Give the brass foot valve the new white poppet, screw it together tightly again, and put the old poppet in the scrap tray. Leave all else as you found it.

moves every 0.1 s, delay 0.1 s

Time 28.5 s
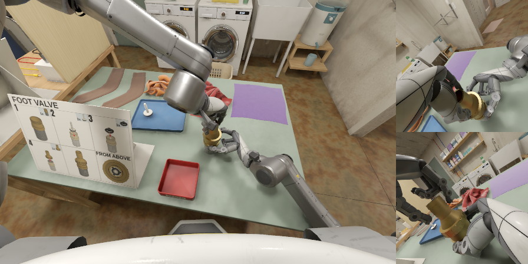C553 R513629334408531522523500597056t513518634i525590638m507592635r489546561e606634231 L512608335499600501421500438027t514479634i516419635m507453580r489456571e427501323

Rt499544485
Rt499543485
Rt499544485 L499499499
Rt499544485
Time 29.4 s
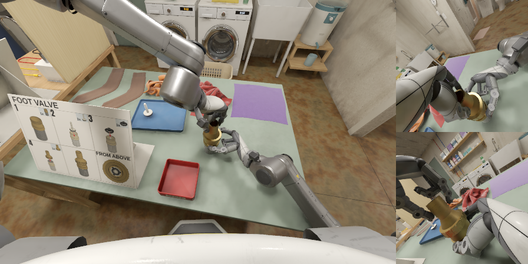C553 R513629334407531522523500597056t513518634i525590638m507592635r489546561e605634231 L512608335500600501419501441021t514475634i516423636m507453580r489456571e425501323

Rt499543485 L499499499i500506500
Rt499543485 L499499499500499500500t501486497i501512497r500500499
Rt499544485 L499499499500498500500t503468491i504527490m500500497r500500497
Rt499544485 L499499499500498500500t504464488i505531487
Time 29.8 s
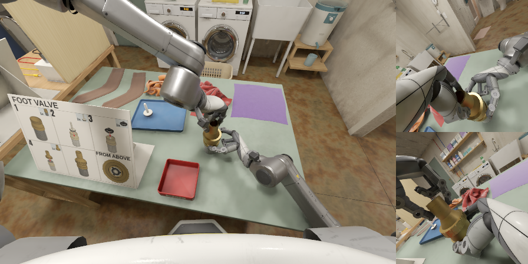C553 R513629334407531522523500597056t513518634i525590638m507592635r489546561e605634231 L512608336500600501420501440018t515474634i516427636m507453580r489456571e426502323

Rt499544485 L499499499500496500500t504462485i506534485m500500496r500500497
Rt499543485 L499499499500492500500t505460483i507537483m500500497r500500497
Rt499543485 L499499499500484500500t504460483m500500497r500500497
Rt499543485 L499499499500473500500t504465487i506533486m500500497r500500497
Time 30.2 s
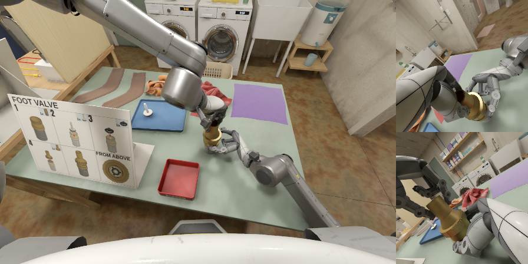C553 R513629334407531522523500597056t513518634i525590638m507592635r489546561e605634232 L512608336500600500426500432016t515472634i517428635m507453575r489456566e426504324

Rt499544485 L499499499501458500500t503471490i504528489m500500497r500499497e530509507
Rt499543485 L499499499501445500500t504466487i506532487m500500497r500499497
Rt499543485 L499499499501440501500t504461484i507536483m500500497r500499497e553509506
Rt498543485i499491500 L499499499501440501500t505457481i508540480m500500497
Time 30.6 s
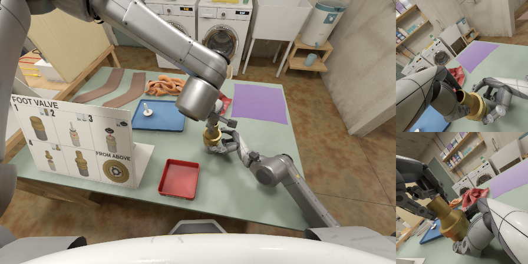C553 R513629334408531522523500597056t513519634i525590638m507592635r489546561e605634232 L512608336501600500473500404016t515472634i516427635m507453571r489455563e436506327

Rt498543485 L498499499501440501500t505455479i508542478m500499498r500499498
Rt498543485 L498499499500440501500t505455479m500499498
Rt498543485 L498499499500440501500t505455479m500499499r500499499e533521501
Rt498543485 L498499498500441501500t505455479
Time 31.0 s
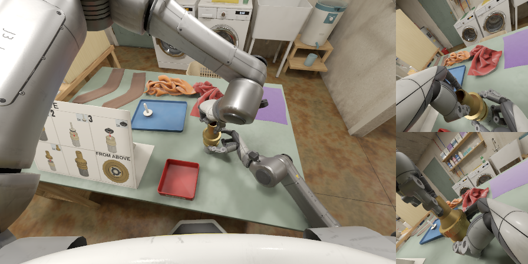C553 R512629334407531522523500597056t513518634i525590638m507592635r489546561e605634232 L511608336501600500567500425016t515472634i518427635m507452568r489454560e458515328

Rt498543485 L498499498500440501500t505456479
Rt498543485 L498500498500440501500t505456479e512518502
Rt498544485 L498499498500440501500t505456479e506514502
Rt498544485 L498499498500440500500t505456479
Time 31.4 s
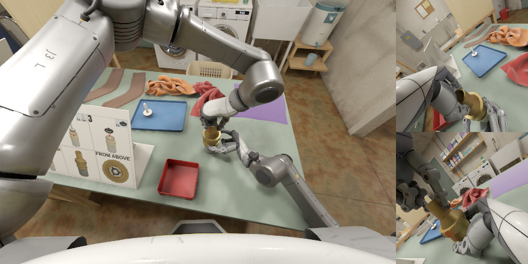C553 R512629334407531522523500597056t513518634i525590638m507592635r489546561e605634231 L511608335499600500600501505016t515471634i518427635m507452568r489454560e462523329

Rt498544485 L498499498499440500500t505456480
Rt498544485 L498499498499440499500t505456479
Rt498544485 L499500498500440499500t505456479e466517508
Rt498544485 L499500498499440500500t505456479
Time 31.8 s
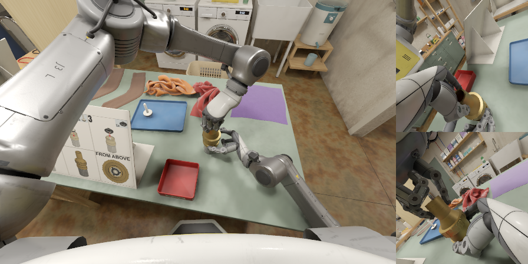C553 R512629334407531522523500597056t513518634i525589638m507592635r489546561e605634231 L511608335500600500568500574016t515472634i518427635m507452568r489454560e455530332

Rt498544485 L499499498499440499500t506456479e449516505
Rt498544485 L499499498499440499500t506456479
Rt498544485 L499499498499439499500t506456479
Rt498544485 L499499499500439499500t506455479
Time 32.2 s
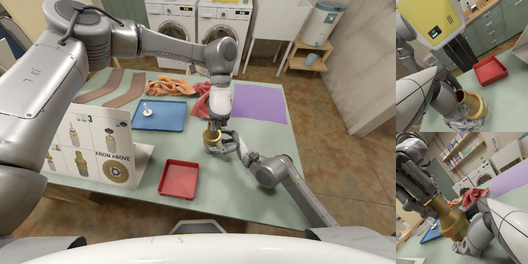C553 R512629334407531522523500597056t513518634i525589638m507592635r489546561e606634231 L512608335499600500475500597016t515472634i518428635m507452568r489454560e430535333

Rt498544485 L499499499500440498500t506455479
Rt498544485 L499499498500447498500t506455479
Rt498544485 L499499498499469498500t506456479
Rt498544485 Lt506456479
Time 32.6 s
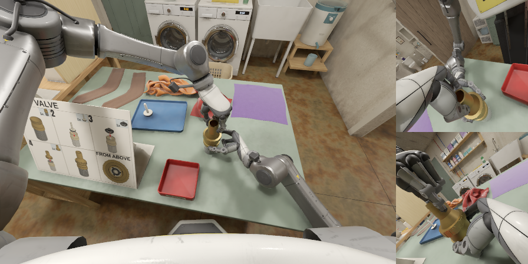C553 R513629334407531522523500597056t513518634i525589638m507592635r489546561e606634231 L512608335499600500413499550016t515472634i517427635m507452568r489454560e415529330

Rt498544485 L500499499t506456479
Rt498544485 Lt506456479
Rt498544485 L500499498500500499500t504470489i504530488
Rt497544485 L500499498500501499500t501493498i501507498
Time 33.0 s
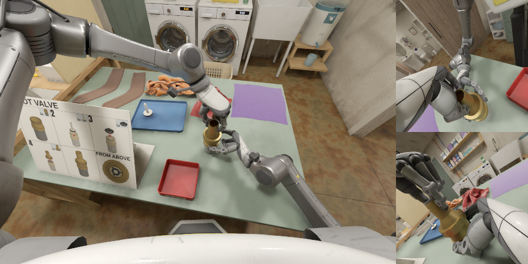C553 R513629334407531522523500597056t513518634i525589638m507592635r489546561e606634231 L512608335500600499412500547016t515472634i518427635m507452568r489454560e414529329

Rt497544485 L499499498500509499500t500501500i499499500
Rt497544485 L499500498500530500500
Rt497544485m500468491 L499500498500548500500i500499500e539517511
Rt497544485 L500499499500556500500t500499500i500499500
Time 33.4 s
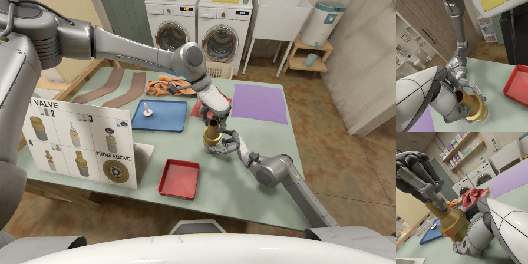C553 R513629334408531522523500597056t513518634i525590638m507592635r489546561e606634231 L512608335500600499430501571020t514475634i517426635m507452568r489454560e422534332

Rt497544485 L500499499500558500500t500502499i500496500
Rt497544485 L500499498500558501500t499507499i499493500m500501505r500502504
Rt497544485 L500499498501557501500t499506500m500501506r500501506
Rt497544485 L500499499501557501500i499498500m500500506r500501507
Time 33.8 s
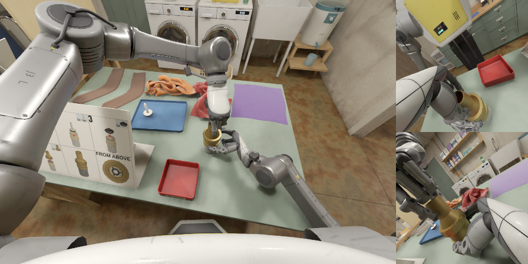C553 R513629334407531522523500597056t513518634i525590638m508592635r489546561e605634231 L511608334501600499507501600027t514480633i517420635m507452571r489455562e443536334

Rt497544485 L499498499501558501500t500499501m500500506r500501506
Rt497543485 L499498499501558501500m500500506r500501505e540482492
Rt497544485 L498499500501558501500r500501503
Rt497543485 L498499500501558501500t500499500m500500502
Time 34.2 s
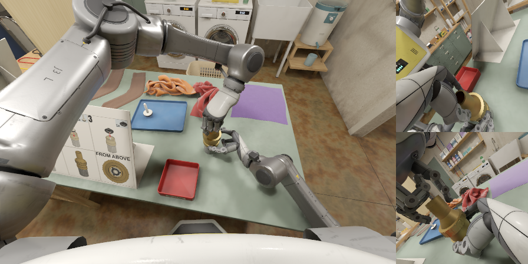C553 R512629334407531522523500597056t513518634i525590638m508592635r489546561e605634231 L511608335501600499580500560028t514480634i516419635m507453579r489456570e458529331

Rt497543485 L499499500501558501500
Rt497544485 L499498500501558501500
Rt497544485 L499498500501558500500
Rt497544485 L500498500501557500500e494472494
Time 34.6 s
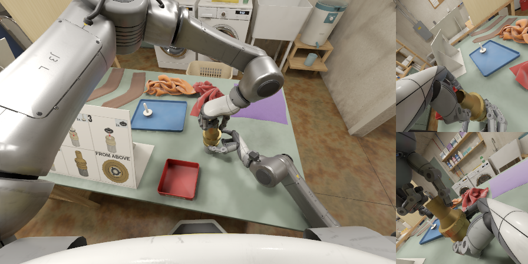C553 R512629334407531522523500597056t513518634i525590638m508592635r489546561e605634231 L511608335500600499599500489028t514480634i516419635m507453580r489457571e462522329

Rt497543485 L500498500501558500500
Rt497544485 L500498499501558500500
Rt497544485 L499499499501558500500
Rt497543485 L499499499500558500500
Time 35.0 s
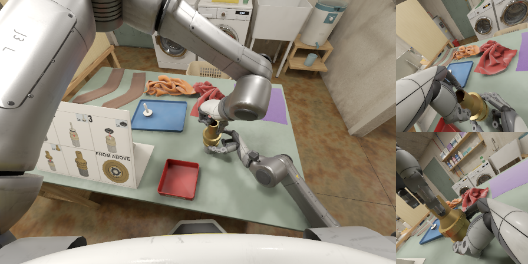C553 R512629334407531522523500597056t513518634i525590638m508592635r489546561e605634232 L511608336499600500548500412028t514480634i516419635m507453580r489457571e452509327

Rt497543485 L500498499500557499500e454487498
Rt497544485 L500498499500558499500
Rt497544485 L499498498500558499500e448493495
Rt497544485m498468491 L499499498500558499500
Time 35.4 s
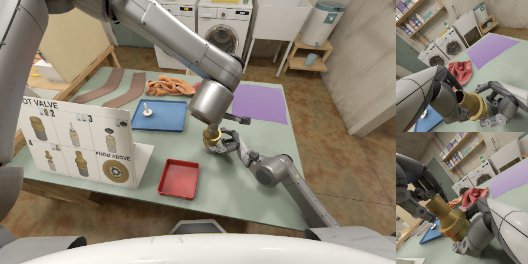C553 R512629334407531522523500597056t513518634i525590638m508592635r489546561e605634231 L512608336499600500465500406028t514479634i516419635m507453580r489457571e433504326

Rt497544485i500492500 L499499498499551499500e473486490
Rt497543485 L499498499500529498500
Rt497544485 L500497500500509498500
Rt497543485
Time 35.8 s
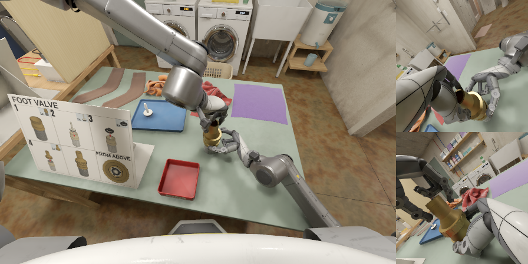C553 R513629334407531522523500597056t513518634i526590638m507592635r489546561e605634231 L512608336500600501419500441028t514479634i516419635m507453580r489457571e426500323

Rt497543485
Rt497543485 Lt501497500i500502500
Rt497543485 Lt501495500i500504500
Rt497543485 L499499498t501495500i500504500
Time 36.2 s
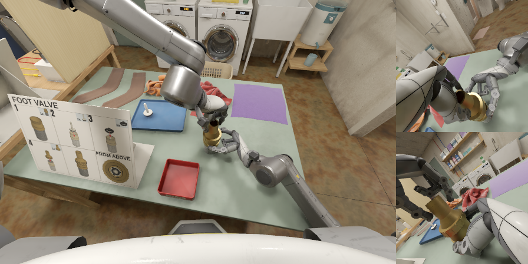C553 R513629334407531522523500597056t513518634i526590638m507592635r489546561e605634231 L512608336500600501419500441025t514478634i516420635m507453580r489457571e426500323

Rt497543485 L499499498500499499500t501496500i500504500
Rt497543485 Lt500501500i500504500
Rt497543485 Li500504500
Rt497543485 L500500498500499500500i500504500
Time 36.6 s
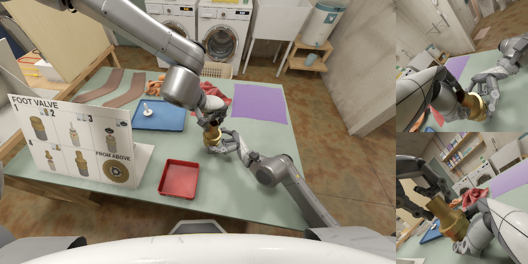C553 R513629334407531522523500597056t513518634i526590638m507592635r489546561e605634231 L512608336501600500420501440021t514476634i516425635m507453580r489457571e426501323

Rt497543485 Lt501488498i501510498
Rt497543485 L499499499500498500500t503470491i504526491m500500497r500499497
Rt497544485 L499499499500496500500t505456482i507540481r500500497
Rt497543485 L499499499500492500500t505455480i507542478m500500497r500500497
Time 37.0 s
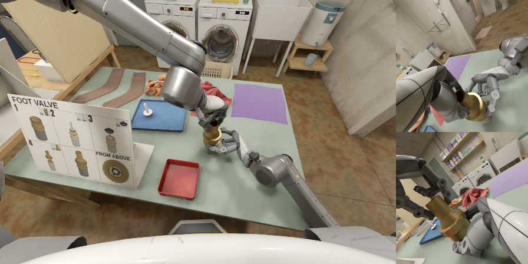C553 R513629334407531522523500597056t513518634i526590638m507592635r489546561e605634231 L512608336501600500421501438017t515473634i517428635m507453578r489456569e426501323

Rt497543485 L499499498500484500500t505455480i507543478m500500497r500500497
Rt497543485 L499499498500473500500t505455480i507543478m500500497r500500497
Rt497544485 L499499499501458501500t506456480m500500497r500500497e528508508
Rt497543485i499491500 L499499499501446501500t505456480m500500497r500499497e547506507
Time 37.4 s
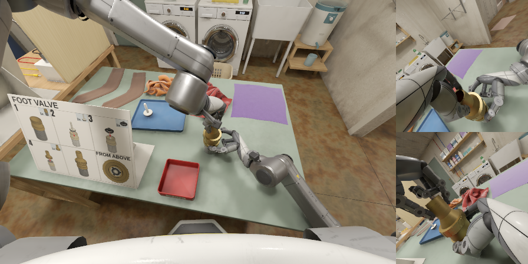C553 R513629334407531522523500597056t513518634i526590638m507592635r489546561e606634231 L512608336501600500453500412016t515472634i517428635m507453574r489456565e431505326

Rt497543485 L500499499501440501500t505456480m500500497r500499497
Rt497543485 L499499499501440501500t505456480m500500497r500499497
Rt497543485 L498499499500440501500t505455480m500500497r500499498e547515501
Rt497543485 L498499499500440501500t505455480m500499497
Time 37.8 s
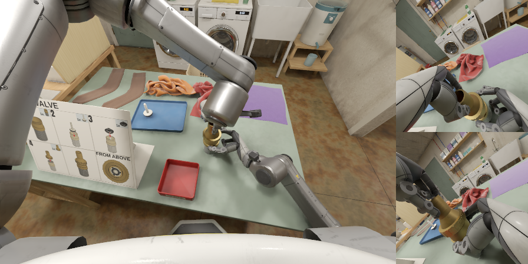C553 R512629334407531522523500597056t513518634i525590638m507592635r489546561e605634232 L511608336501600500528500404016t515472634i517428635m507452570r489455561e447509328

Rt497543485 L498499498500440501500t505455480r500498499
Rt497543485 L498499498500440501500t505455480
Rt497544485 L498499498500440501500t505455480
Rt497544485 L498499497500441501500t505455480e512517502
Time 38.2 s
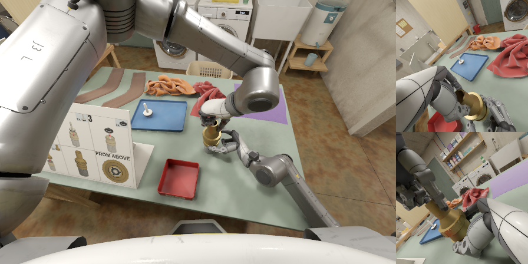C553 R512629334407531522523500597056t513518634i525590638m507592635r489546561e605634231 L511608335500600500596500473016t515472634i517428635m507451568r489453560e461520329

Rt497544485 L498499497500441500500t505455480e505512502
Rt497544485 L499499498500441500500t506455480
Rt497544485 L499499498499441500500t506455480
Rt497544485 L498499498499441499500t506455480
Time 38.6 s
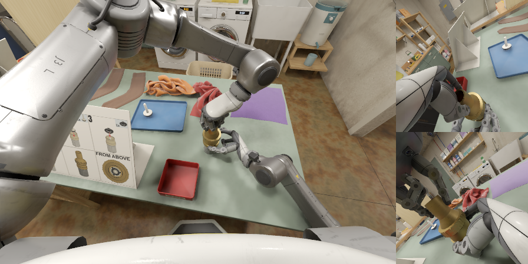C553 R512629334407531522523500597056t513518634i525589638m508592635r489546561e605634231 L511608335499600500588501548016t515472634i517428635m507451568r489453560e461525330

Rt497544485 L498499498500441499500t506455479
Rt497544485 L499499498500440499500t506455479
Rt497544485 L500499498500440499500t506455479
Rt497544485 L499499498499441499500t506455479
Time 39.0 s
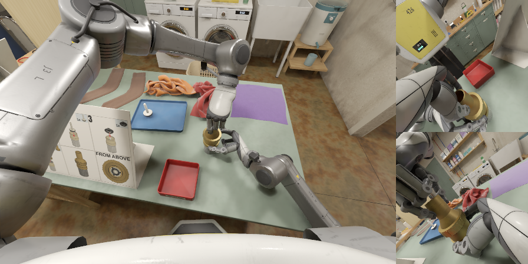C553 R512629334407531522523500597056t513518634i525589638m508592635r489546561e605634231 L512608335499600500507500600017t515472634i517428635m507451568r489453560e442533334

Rt497544485 L499499498500441498500t506455479
Rt497544485 L499499498500440498500t506455479
Rt497544485 L500499498500440498500t506455479
Rt497544485 L500499498500448498500t506455479
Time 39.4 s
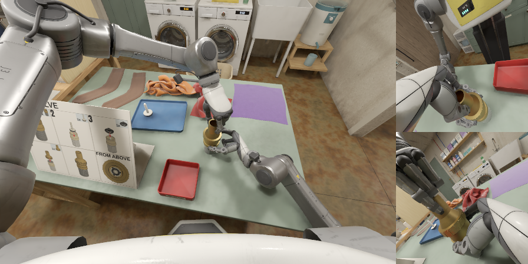C553 R513629334407531522523500597056t513518634i525590638m507592635r489546561e606634231 L512608335499600500435499576016t515472634i517428635m507451568r489453560e425532332

Rt497544485 L499499498500470498500t506455479
Rt497544485 Lt506455479
Rt497544485 Lt506456480
Rt497544485 Lt506456480
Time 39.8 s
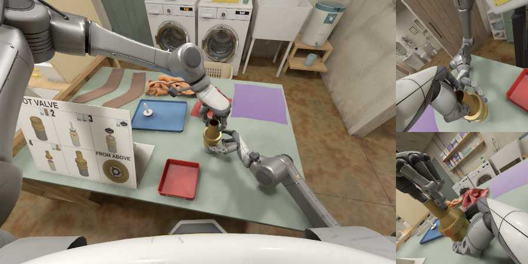C553 R513629334407531522523500597056t513518634i525590638m507592635r489546561e606634231 L512608335500600499411500546016t515472634i517428635m507451568r489453560e414528329

Rt497544485 Lt503469489i504530488
Rt497544485 L500499498501502499500t501492498i501507498
Rt497544485 L500499498501509499500t500500499i501499500
Rt497544485 L499499498501529499500t500499500
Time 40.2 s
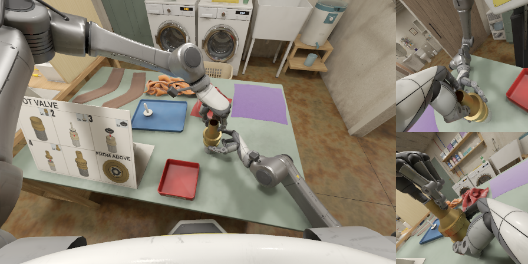C553 R513629334407531522523500597056t513518634i525590638m507592635r489546561e606634231 L512608335500600499413501549019t515474634i516427635m507451568r489453560e414528329

Rt497544485 L499499498501548500500t500499500i501499500
Rt497543485 L500499499500556500500t500499500
Rt497544485 L500499498500557500500t500502499i500496500
Rt497544485 L500499498500557501500t499506499i500493500m500501505r500502504
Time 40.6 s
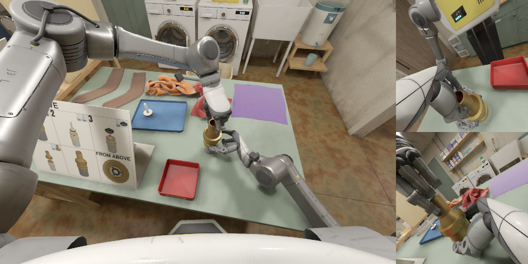C553 R513629334407531522523500597056t513518634i525590638m507592635r489546561e605634231 L512608335501600499463501593021t514476634i517426635m507451568r489453560e426535333

Rt497544484 L499499498501557501500t499505500i499494500m500501506r500503507
Rt497544484 L499499499501557501500t499503500i499497500m500500506r500503507e552491497
Rt497544485 L499499499501557501500t500499501m500500506r500501506
Rt497544485 L498499499501557501500m500500506r500500504
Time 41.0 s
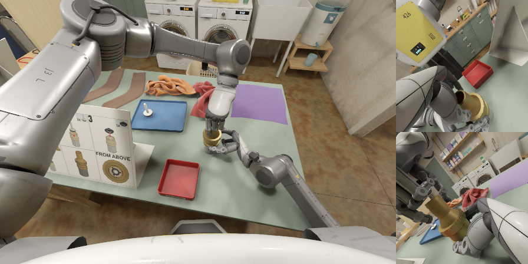C553 R512629334407531522523500597056t513518634i525590638m507592635r489546561e605634231 L511608335501600499553501585029t513481634i516419635m507452575r489456568e451533333

Rt496543484 L498499499501557501500r500500503
Rt496543484 L498499500501557501500
Rt496544485 L499499500501557501500
Rt496543485 L499499500501557501500e512473491
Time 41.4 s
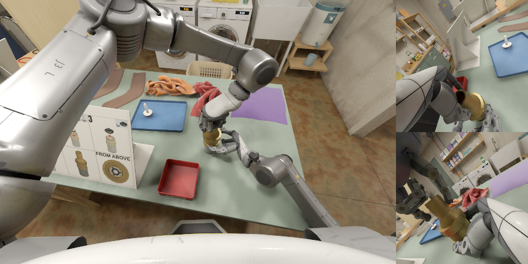C553 R512629334407531522523500597056t513518634i525590638m507592635r489546561e605634231 L511608335500600499596500528028t514479634i516419635m507452579r489456571e459527331

Rt496543485 L499498500501557501500
Rt496543485 L499498500501557500500
Rt496543485 L499498500501557500500
Rt496543485 L499499499501557500500m499501501
